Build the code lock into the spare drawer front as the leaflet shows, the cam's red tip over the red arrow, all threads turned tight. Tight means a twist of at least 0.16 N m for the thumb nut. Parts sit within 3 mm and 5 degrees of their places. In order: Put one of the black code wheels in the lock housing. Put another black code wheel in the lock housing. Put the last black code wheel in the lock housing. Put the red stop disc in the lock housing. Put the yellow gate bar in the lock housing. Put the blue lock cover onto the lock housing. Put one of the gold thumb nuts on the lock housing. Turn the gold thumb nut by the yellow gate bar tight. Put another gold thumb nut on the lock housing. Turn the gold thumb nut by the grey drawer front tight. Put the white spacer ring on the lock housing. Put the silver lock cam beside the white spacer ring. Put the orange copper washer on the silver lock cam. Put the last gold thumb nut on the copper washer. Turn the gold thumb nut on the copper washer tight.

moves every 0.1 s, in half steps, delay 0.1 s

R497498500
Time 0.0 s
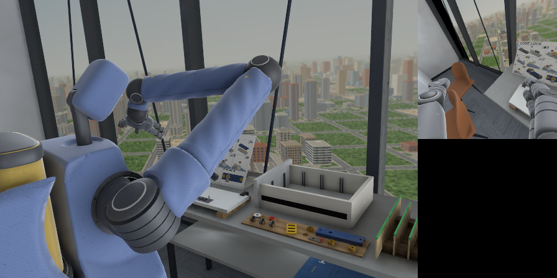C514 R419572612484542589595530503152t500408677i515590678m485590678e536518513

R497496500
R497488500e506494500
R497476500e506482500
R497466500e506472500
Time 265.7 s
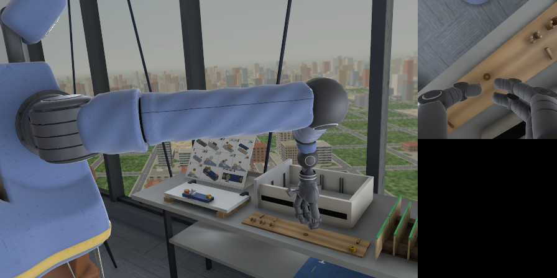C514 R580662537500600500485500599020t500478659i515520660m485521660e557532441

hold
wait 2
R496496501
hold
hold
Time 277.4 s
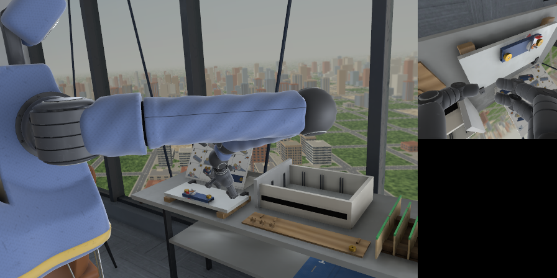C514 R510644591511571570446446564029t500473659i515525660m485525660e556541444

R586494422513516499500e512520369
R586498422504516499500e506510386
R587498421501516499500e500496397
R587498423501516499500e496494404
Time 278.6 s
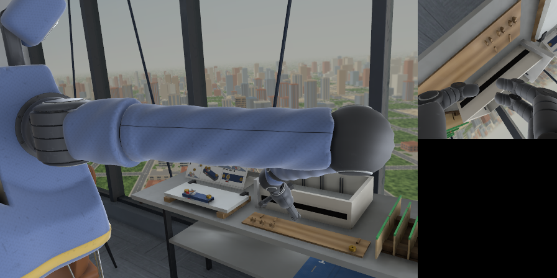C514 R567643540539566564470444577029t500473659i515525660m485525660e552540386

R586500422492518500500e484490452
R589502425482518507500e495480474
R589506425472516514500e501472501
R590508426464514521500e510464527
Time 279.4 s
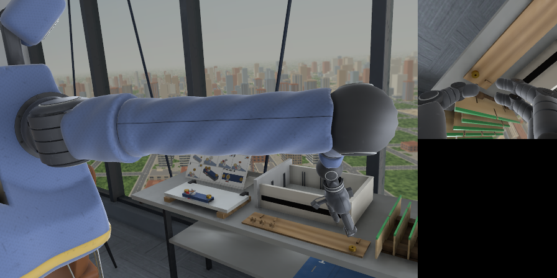C514 R604650506528592526497474596029t500473659i515525660m485525660e552531384

R516546493464504538500e525500640
R503534503470502529500e518506630
R497518506477502522500
R496504504486500514500
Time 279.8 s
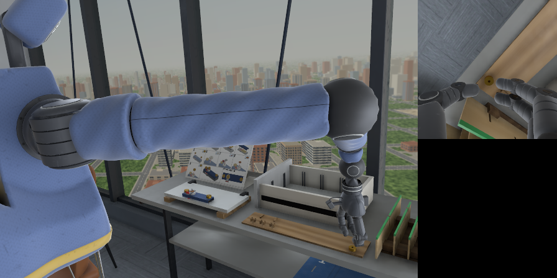C514 R608660503504600504504496600029t500473659i515525660m485525660e557530409

hold
hold
hold
hold
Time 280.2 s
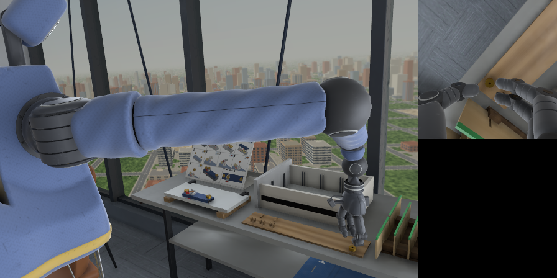C514 R608660503500600500504500600029t500473659i515525660m485525660e557530417

hold
R499508504e503504514
R501518504
R501524504
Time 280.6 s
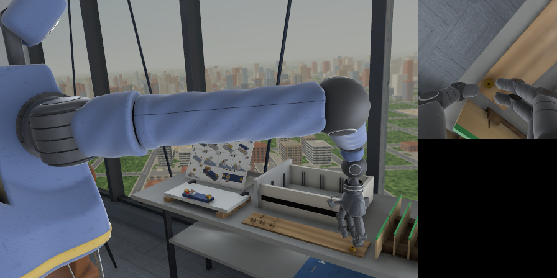C514 R608662504500600499504501600029t500473659i515525660m485525660e557530419

R500530503
R499530501501500499500
R499526501
R499518501
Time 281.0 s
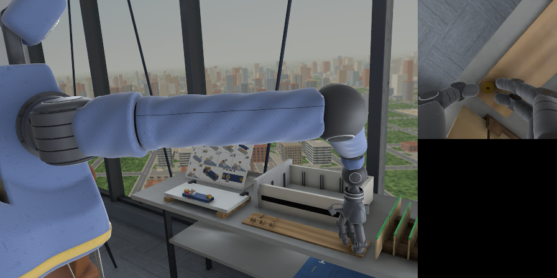C514 R609669504500600500504500600029t500473659i515525660m485525660e558534421

R496512501
R496504499
R497500500
hold
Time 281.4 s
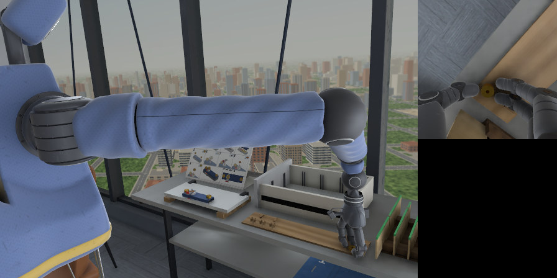C514 R609672505500600500504500600029t500473659i515525660m485525660e558536421

hold
R497494500t500505500i500496500m500496500
R497492500t500506500i500495500m500495500
R497492500i500495500
Rt500503500i500495500m500495500
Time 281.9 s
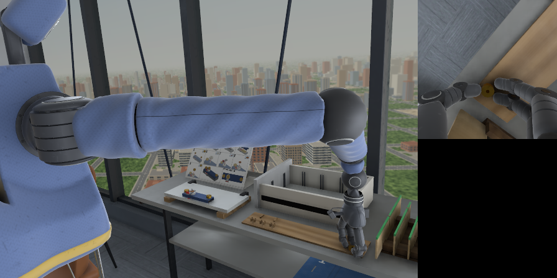C514 R609671505500600500504500600021t500478659i515521660m485521660e558536421

Rt500503500i500495500m500495500
Ri500495500m500495500
Rt500498500i500495500m500501500
Ri500495500
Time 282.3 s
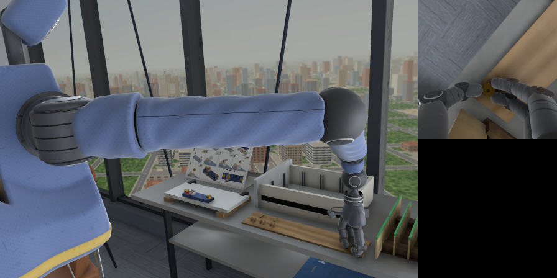C514 R609671505500600500504500600014t500480659i515516660m485517660e558536421

Rt500501499i500500499m500498500
Rt500505498i500500499m500496499
hold
Rt500503499m500498499
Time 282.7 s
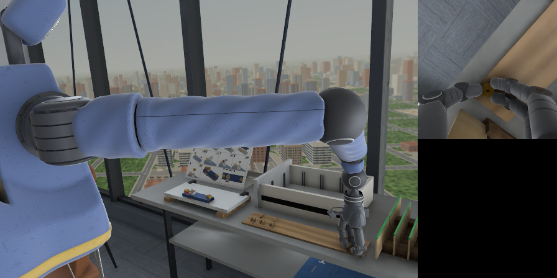C514 R609671505500600500504500600014t500480659i515515660m485517660e558536421

hold
Rt500503499i500498499m500497499
hold
Rt500504498i500497499m500496498
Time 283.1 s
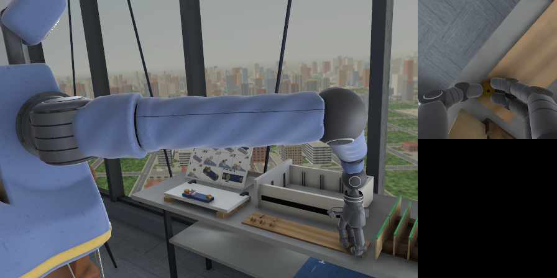C514 R609671505500600500504500600013t500480659i515515660m485517660e558536421

hold
R497492500
R497488500
R497480500
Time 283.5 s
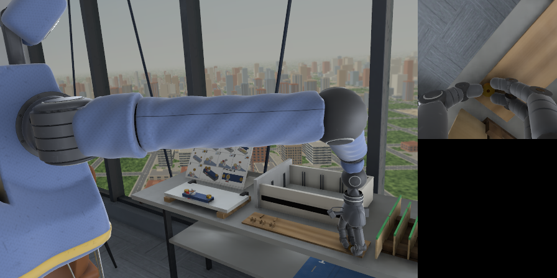C514 R609671505500600500504500600013t500480658i515514660m485517660e558536421

R497468500501500499500
R491430503507498490500
R481398510516494482500e494456416
R456402529524490473500e490464407
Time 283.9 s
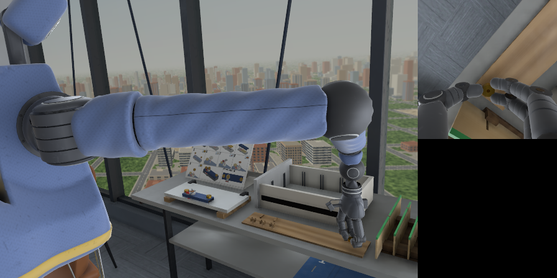C514 R607657506508600506502494600013t500480658i515514660m485517660e557529410

R426434553532488469500t500504498m500496498e487488409
R409464569536486468500t500505498i500497498m500495498
R403484575539484468500
R401488576543484469500i500496498
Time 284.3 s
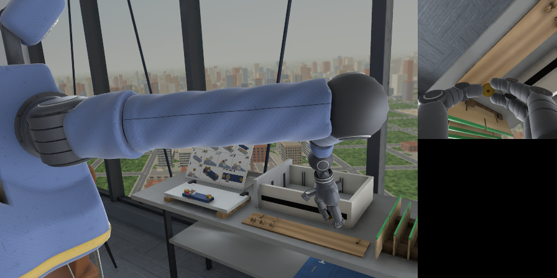C514 R593647518527592528490474596012t500481658i515514660m485516660e555527396

R400488575544482471500e487544443
R401488574539480476500e493540465
R403490575534480481500e495546486
R406492578524480488500e504538510
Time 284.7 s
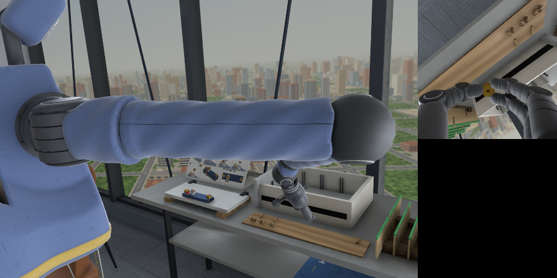C514 R570644538539572558468451581012t500481658i515514659m485516660e552537387

R406498578514478495500e508528537
R406500581507476499500e512518555
R404500579503476500500e512510569
R406500578501478499500t500504498i500497499e513508574
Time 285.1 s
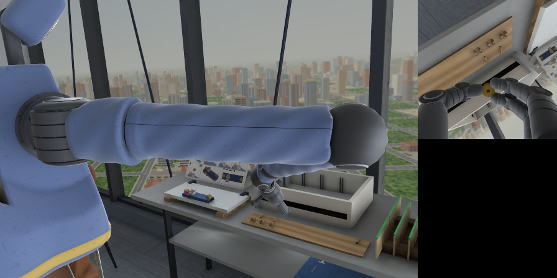C514 R550644555530567568454448572012t500481658i515514659m485516660e555541400

R407498579500478497500t500503499i500498500m500496499
R408500578499480499500
R407498579499480499500i500498499e507510585
R407498579500480497500e503508589
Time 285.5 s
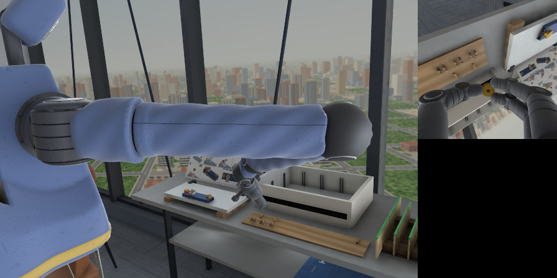C514 R533644571522567571445449565012t500480659i515514660m485516660e557543414

R406498578500480497500e500504592
R407498577499480499500e493500599
R408498578493480498500e489502606
R414502575483482500500t500504498i500497499m500496498e483498617
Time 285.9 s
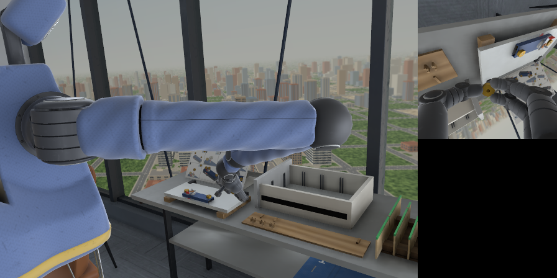C514 R511645591511568572433451556012t500480659i515514660m485516660e556543442

R417504572473484501500
R423502567467486501500m500495497
R427504563465488498500t500505497i500497498e454454654
R433506560463490500500e443458651
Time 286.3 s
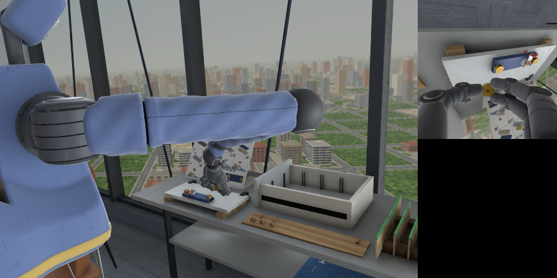C514 R496647604503581559428461557012t500480659i515514660m485516660e552539465

R436502560463490500500t500505498e433462646
R437502556462490498500
R437500556463492497500
R440500556465492498500
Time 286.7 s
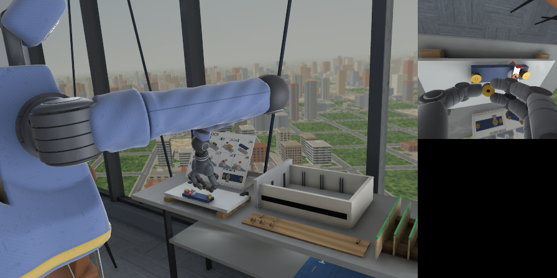C514 R482648616500594535423477560012t500481659i515514659m485516660e538531497

R441500554466494497500e401482622
R444500549467494498500
R456504538469496497500
R471506525472498497500
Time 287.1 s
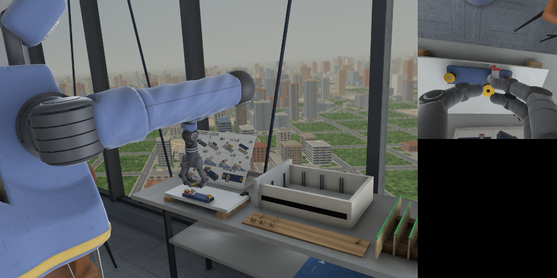C514 R470649627499599511420493560012t500481659i515514659m485516660e517527523

R487502513483498497500
hold
hold
hold
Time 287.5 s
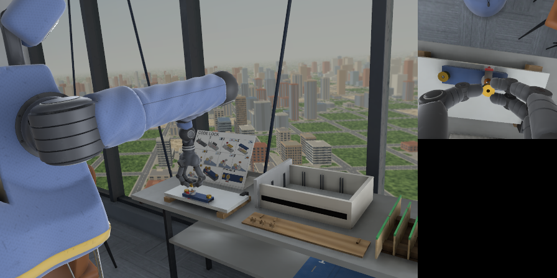C514 R468650629500600500420500559012t500481659i515514659m485516660e505527534

hold
hold
hold
hold
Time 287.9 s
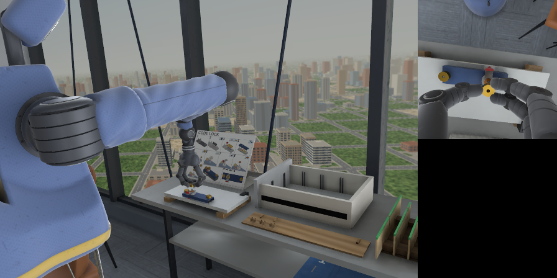C514 R468650629500600500420500559012t500481659i515514659m485516660e505527534

hold
R496498496
R496502496
R496506499
R497508500
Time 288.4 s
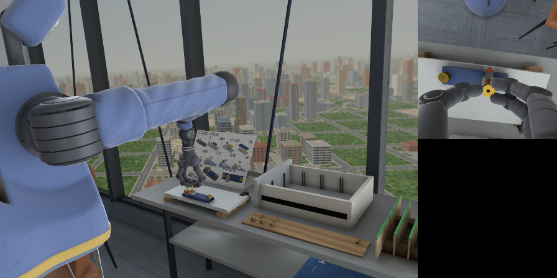C514 R468651629500600500420500559012t500481659i515514659m485516660e505527534

R497508500
R499508499
R499508499
R497508500
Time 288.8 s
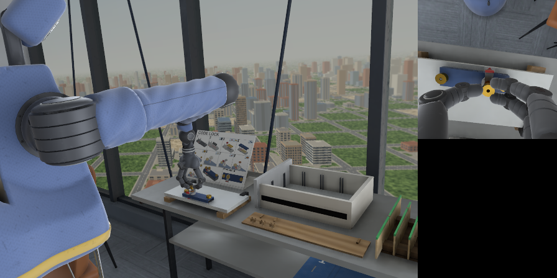C514 R468653629500600500420500559012t500481659i515514659m485516660e505529534

R497508500
hold
R499500499
hold
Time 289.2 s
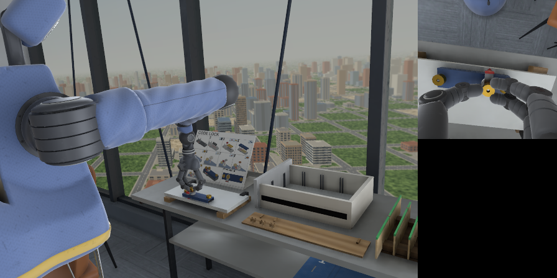C514 R468655629500600500420500559012t500481659i515514659m485516660e504530535

hold
R499498499500526500500
R499498499500552500500e499506501
R499498499500560500500
R497498500500556500500e497504503
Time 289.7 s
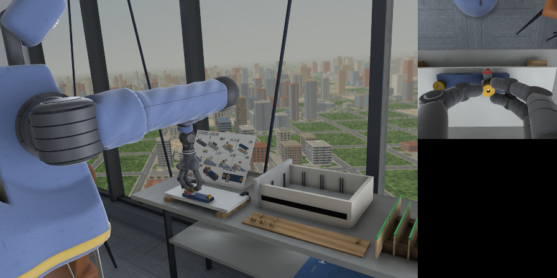C514 R468655629500600500432500574012t500481659i515514659m485516660e505531534

R499498499500536500500
R499498499
hold
hold
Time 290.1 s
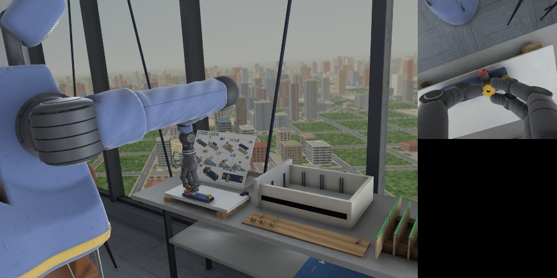C514 R467655629500600500455500589012t500481659i515514659m485516660e505531534

R497500500t500502499i500498500m500498500
R497500500499498501500t500499500i500499500m500499500
R497502500499494501500t500498500i500502500m500502500
R497504500500484500500t500497500i500503500m500503500
R499502499500460500500t500497500i500505500m500504500
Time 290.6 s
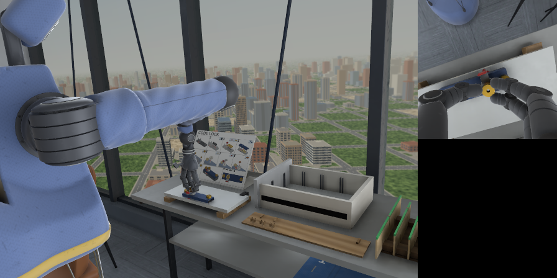C514 R467655629500600500453500588014t500479659i515515660m485516660e504531535

R499500501500440500500t500493500i500510500m500508500
R498498507500434500500t500486501i500517500m500515500
R498498513501442501500t500488501i500514500e480478514
R501498518500466500500e477490517
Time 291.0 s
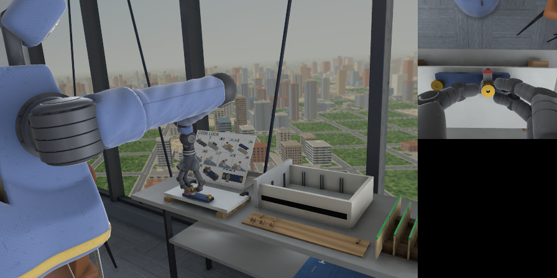C514 R468656630500600499423500564031t500472659i515525660m485525660e503528536

R507496521t500498500e484500513
Rt500500499
R501496504
hold
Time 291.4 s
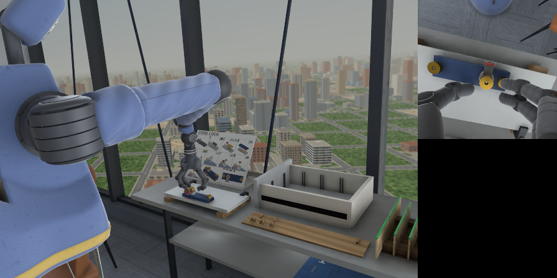C514 R469656633500600499414500551047t500464659i515533660m485534660e499526538

hold
hold
R476498512
R460498522
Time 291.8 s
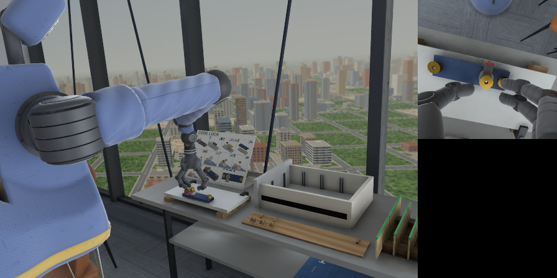C514 R469656634500600499414500552046t500465659i515533660m485534660e499526539

R469498505
R490498481
R491498467501500501500t500503499
R483498466
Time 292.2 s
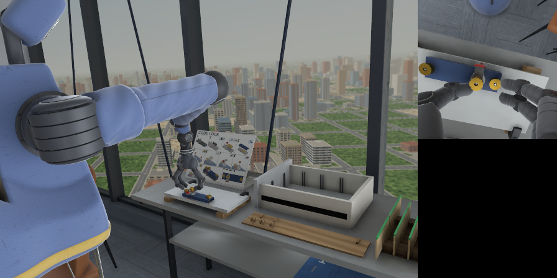C514 R464656633500600499414500551050t500462660i515534660m485534660e498526539

R478498471t500505498
R478498480t500505498
R499498482t500505498
R523498486t500505499
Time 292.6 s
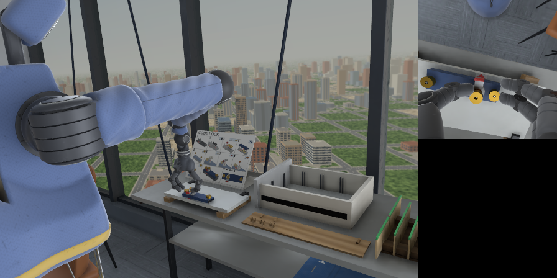C514 R461656628499600500414500551047t500464658i515534660m485534660e501526537

R538498516t500502500e497500503
R533498546t500499501
R498498549t500498501
R468500534
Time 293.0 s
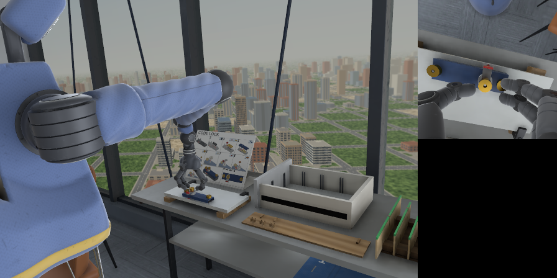C514 R468656633499600500414499551044t500467658i515533660m485534660e500526538

R472496505t500499500
R490496479
R492498466
R483498466
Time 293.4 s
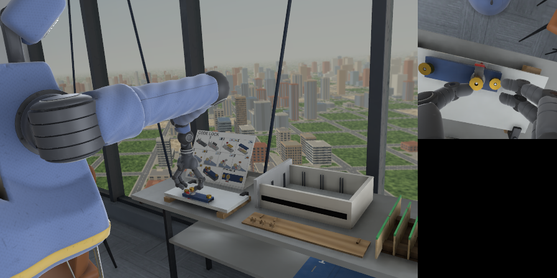C514 R465656634499600500414500551048t500463659i515534660m485534660e497527540

R475498471
R476498478t500504499
R497498480
R523498486t500504499e514498489
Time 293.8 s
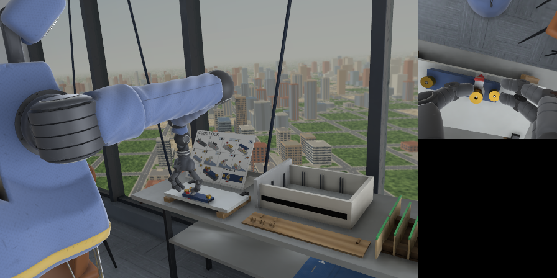C514 R461656628499600500414500551047t500464659i515534660m485534660e501526537

R538498516e493496504
R532498544t500499500e467510524
R499498548e456516532
R470498535
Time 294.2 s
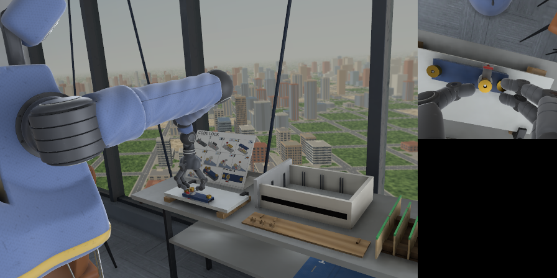C514 R467656634499600499414499551045t500466658i515534660m485534660e498527539

R472498505
R490496479
R492498466
R483498466t500503499
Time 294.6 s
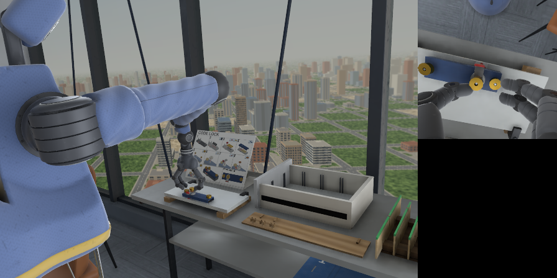C514 R464656634499600500414500551049t500462659i515534660m485534660e497527540

R476498473t500504499
R476498478t500505499
R497498480
R523498486t500505499
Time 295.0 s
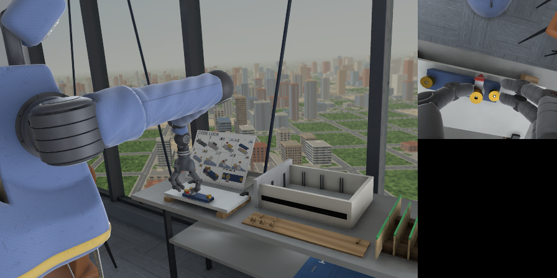C514 R461656628499600500414500551047t500464659i515534660m485534660e501526537

R538498516t500502499
R532498544t500499500e471508522
R498498549e454506533
R470498535
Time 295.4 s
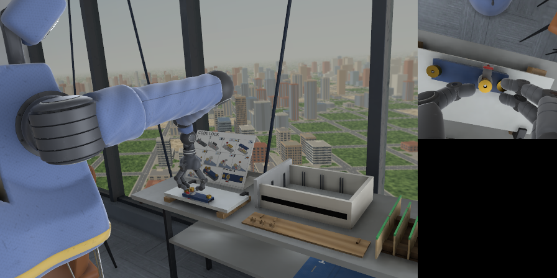C514 R468656633499600500414499551044t500467658i515534660m485534660e500527538

R470498504
R490494479
R492498466
R485498464
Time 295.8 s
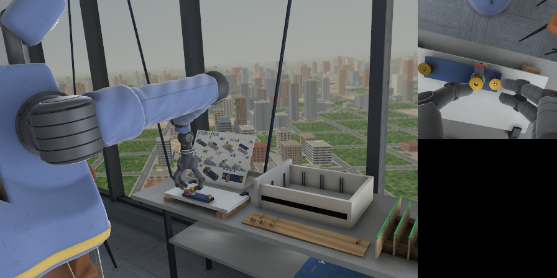C514 R465656634499600500414500551049t500462659i515534660m485534660e497527540

R475496471t500504499
R476496478
R499498482t500505499
R523500486
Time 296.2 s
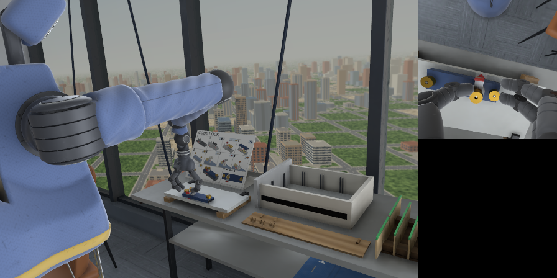C514 R461656628499600500414500551047t500464659i515534660m485534660e501526537

R537498515
R532498544t500499500
R499498551e454508533
R470498535t500498500
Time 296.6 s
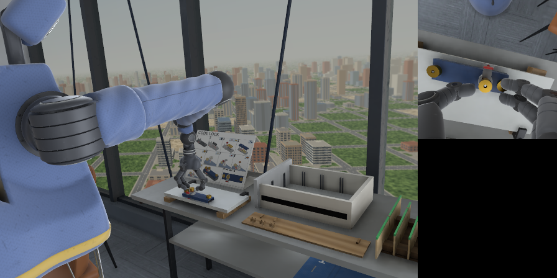C514 R468656633499600500414499551045t500466658i515534660m485534660e501527538

R472496505
R490496479
R492498466
R484498463t500503499
